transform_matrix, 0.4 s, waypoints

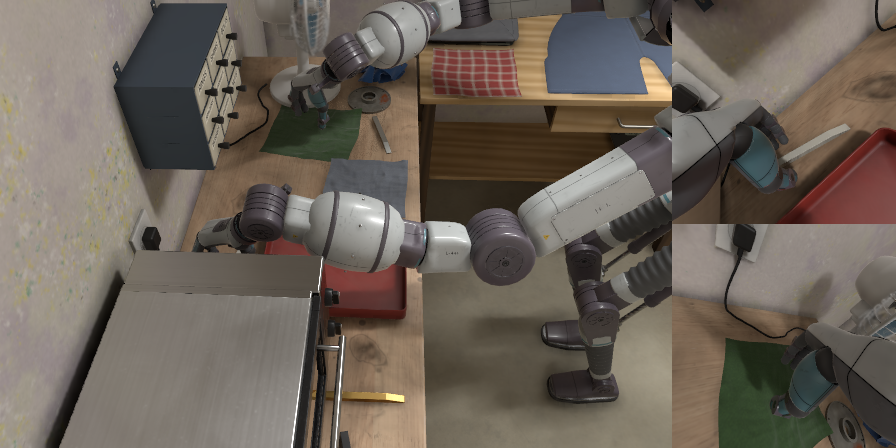R 875 -182 890, 1 -2 -100, 74 -68 2, 63, tips 21 20 153, 30 103 155, 6 103 154. L 1009 286 849, 3 -1 -100, -97 24 -3, 47, tips 22 -24 153, 30 -92 155, 6 -92 154. Base. Camera 677 1075 1855, 8 -67 -74, -100 -7 -4
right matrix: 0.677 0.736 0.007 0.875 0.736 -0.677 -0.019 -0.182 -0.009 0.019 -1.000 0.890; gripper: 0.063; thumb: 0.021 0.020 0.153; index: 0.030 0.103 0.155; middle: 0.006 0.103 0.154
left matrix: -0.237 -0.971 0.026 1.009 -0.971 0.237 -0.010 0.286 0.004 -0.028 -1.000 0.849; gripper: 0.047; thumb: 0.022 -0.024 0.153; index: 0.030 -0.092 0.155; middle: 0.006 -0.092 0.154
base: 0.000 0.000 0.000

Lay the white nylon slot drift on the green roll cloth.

right matrix: 0.450 0.893 -0.001 0.809 0.893 -0.450 -0.013 -0.181 -0.012 0.005 -1.000 0.897; gripper: 0.049; thumb: 0.021 0.024 0.153; index: 0.030 0.091 0.155; middle: 0.006 0.092 0.154
left matrix: -0.238 -0.971 0.027 1.007 -0.971 0.237 -0.010 0.275 0.003 -0.029 -1.000 0.848; index: 0.030 -0.091 0.155
